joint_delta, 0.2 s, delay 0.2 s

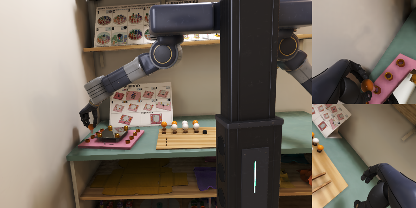R joints 89 46 -64 123 60 -85 -4, 417 -310 254, 14 4 -99, 96 26 14, 50, tips 15 14 124, 24 79 126, 6 79 125, -10 41 66, -22 39 60. L joints 70 66 -85 58 36 -59 58, 528 598 93, 0 0 -100, -53 -85 0, 26, tips 15 -27 124, 23 -68 125, 6 -67 125, -10 -43 56, -22 -42 51. Torso joints 618. Base. Camera -800 316 460, 98 -6 -20, -8 -100 -6

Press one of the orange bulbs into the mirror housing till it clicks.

R500500500500500500500499t500500500i501500500r500500500l500500500 L501499499504498498503485t503467487i498517495m500517493r500500500l500500500 B500500500
